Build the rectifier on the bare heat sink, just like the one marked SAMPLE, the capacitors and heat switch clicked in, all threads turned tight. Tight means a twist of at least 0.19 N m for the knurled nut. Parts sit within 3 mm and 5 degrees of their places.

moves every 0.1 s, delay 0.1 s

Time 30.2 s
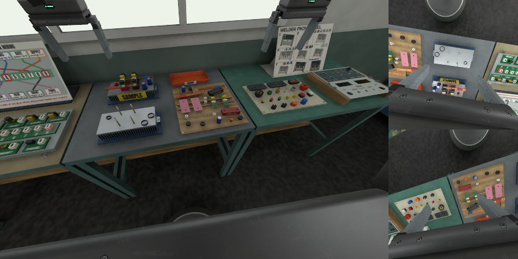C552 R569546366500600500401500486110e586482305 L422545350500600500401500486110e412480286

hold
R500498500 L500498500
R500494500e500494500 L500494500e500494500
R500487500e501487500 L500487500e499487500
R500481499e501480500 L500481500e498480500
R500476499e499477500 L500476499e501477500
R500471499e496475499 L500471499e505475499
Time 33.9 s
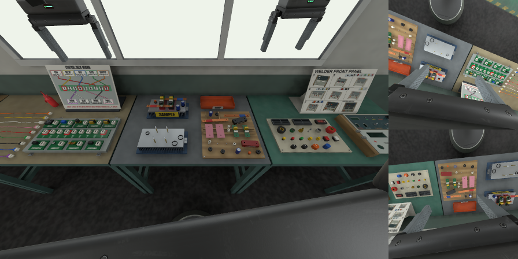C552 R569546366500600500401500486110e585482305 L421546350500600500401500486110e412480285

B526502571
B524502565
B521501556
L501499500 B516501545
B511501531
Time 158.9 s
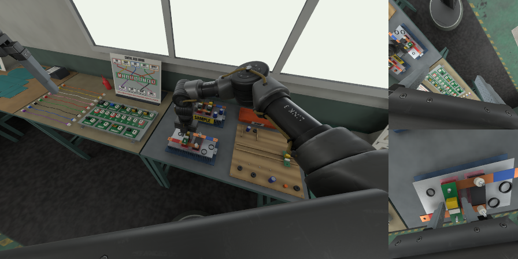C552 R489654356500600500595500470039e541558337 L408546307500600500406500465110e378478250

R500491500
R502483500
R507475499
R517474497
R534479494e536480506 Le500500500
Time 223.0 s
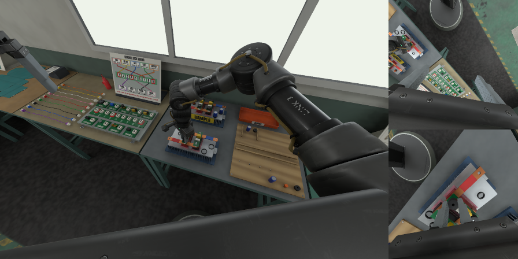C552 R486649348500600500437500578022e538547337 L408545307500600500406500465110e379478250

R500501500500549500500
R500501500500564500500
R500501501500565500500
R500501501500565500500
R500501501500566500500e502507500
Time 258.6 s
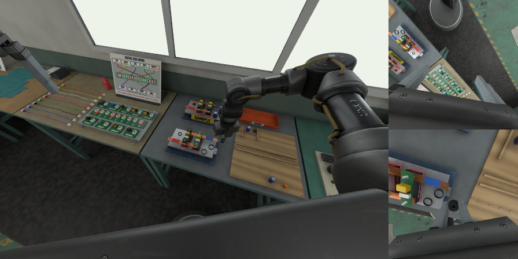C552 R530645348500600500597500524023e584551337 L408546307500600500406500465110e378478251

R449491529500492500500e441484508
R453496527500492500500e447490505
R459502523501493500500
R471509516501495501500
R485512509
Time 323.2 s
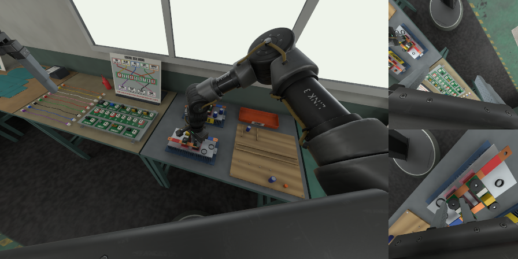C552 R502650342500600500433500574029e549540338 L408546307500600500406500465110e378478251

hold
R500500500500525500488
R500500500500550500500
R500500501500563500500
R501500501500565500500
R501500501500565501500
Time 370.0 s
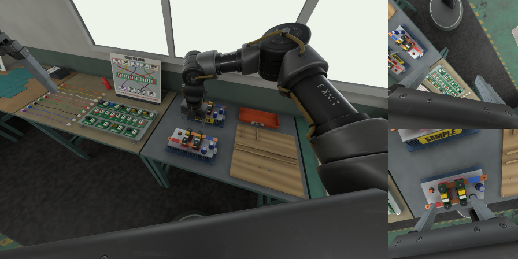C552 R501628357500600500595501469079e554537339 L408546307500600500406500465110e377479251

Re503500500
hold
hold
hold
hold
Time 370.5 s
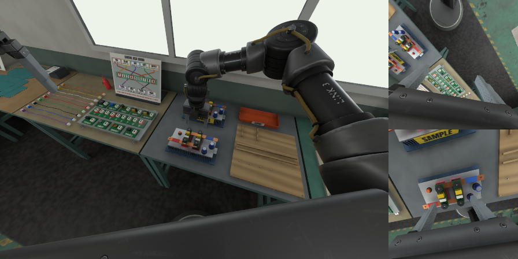C552 R502628356500600500595500469079e556536339 L408545307500600500406500465110e378478251

hold
hold
hold
hold
hold
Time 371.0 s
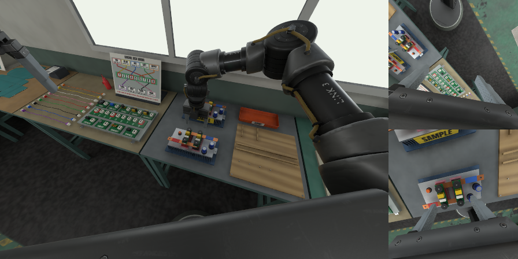C552 R502628356500600500595500469079e556536339 L408545307500600500406500465110e378478251

hold
hold
hold
hold
hold
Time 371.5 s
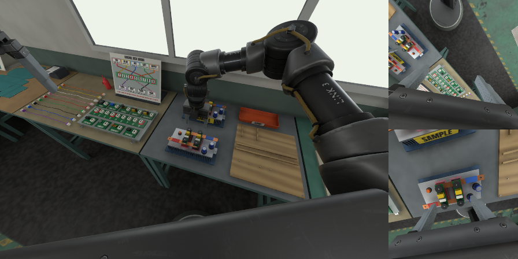C552 R502628356500600500595500469079e556536339 L408545307500600500406500465110e378478251

done
